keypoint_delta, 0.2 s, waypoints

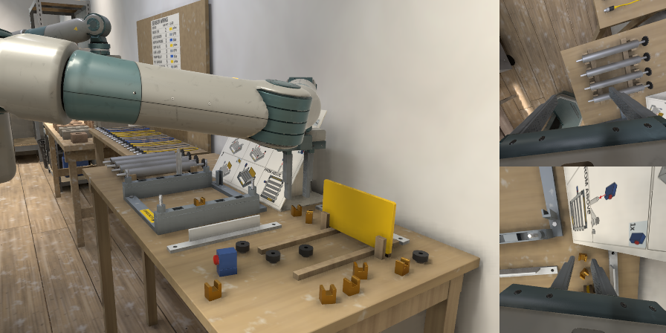R 125 313 975, 0 100 0, 95 0 30, 40. L -497 125 1360, 0 100 0, 91 0 41, 128. Base. Camera 375, 0 24 97, 100 -1 0

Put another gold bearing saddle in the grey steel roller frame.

R499519501501501501501501500 L500500500 B500500500
